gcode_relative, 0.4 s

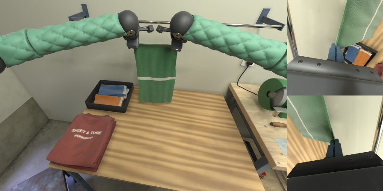R 847 -164 1270, 75 -11 -65, 64 -9 76, 3. L 877 39 1269, 75 -11 -65, -64 9 -76, 3. Base. Head 0 41. Camera 151 -1 1533, 75 0 -66, 0 -100 0

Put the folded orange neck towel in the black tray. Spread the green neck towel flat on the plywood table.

T1 G91 G1 X-17.1 Y2.1 Z-22.2 A0.7 B1.9 C-0.3 S0.3
T2 G91 G1 X-17.6 Y2.5 Z-21.2 A0.6 B2.1 C0.2 S2.6
